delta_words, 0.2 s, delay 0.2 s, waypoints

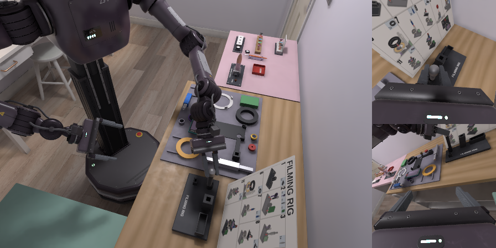R -233 696 515, 86 50 14, -7 39 -92, 110. L 106 711 407, 16 66 -73, -98 0 -22, 23. Base. Camera 833, 2 75 66, 100 -3 0

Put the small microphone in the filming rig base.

R right 1 tipaway 0 L left 2 down 6 away 3 tipaway 1 tipleft 1 close 13 B500500500
